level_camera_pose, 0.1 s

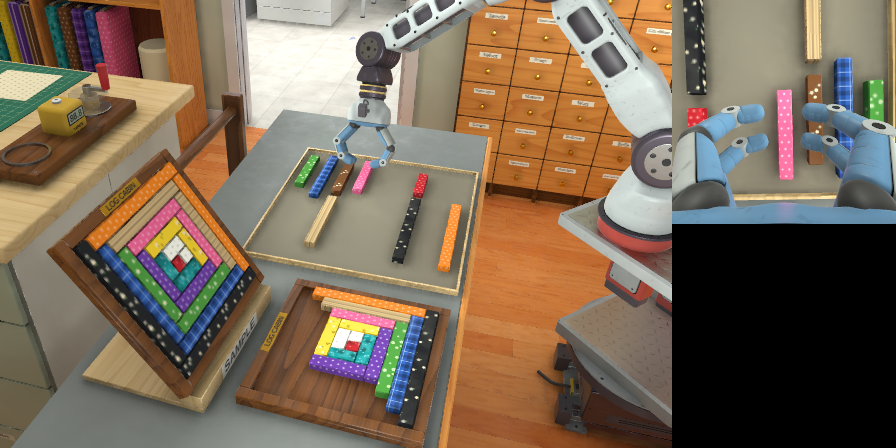R 71 705 1224, -11 90 -41, -96 0 27, 37, tips 18 -27 131, 18 26 131, -18 26 130, -18 -26 131. Base. Camera 758, 1 58 82, 100 -2 0
R518676556489590459404500527037t500500500i500500500m500500500r500500500 B500500500

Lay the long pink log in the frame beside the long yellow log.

R518678556489590459404500527031t500505500i500496500m500497500r500504500
